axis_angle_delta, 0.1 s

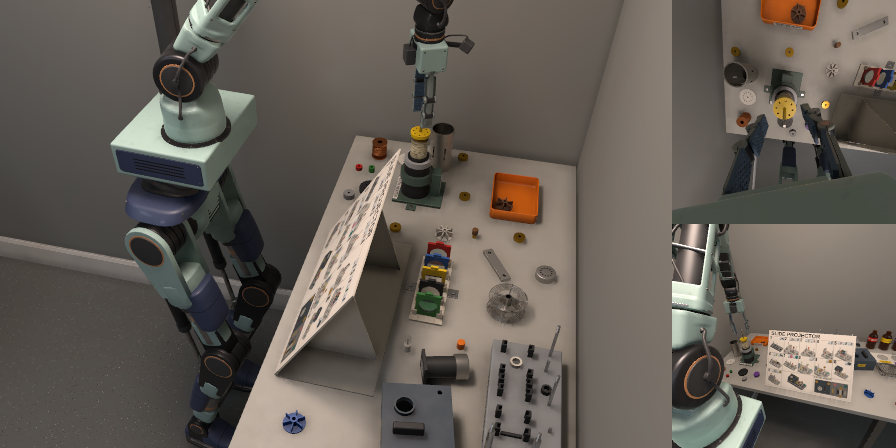R 476 239 237, 0 1 -100, 45 -89 -1, 60. Base. Camera 697 -1123 1109, -22 71 -66, 95 30 0

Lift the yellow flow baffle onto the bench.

position: -0.1 0.1 -2.4; rotation: 0.13 -0.43 0.89 1.1
base: 0.0 0.0 0.0
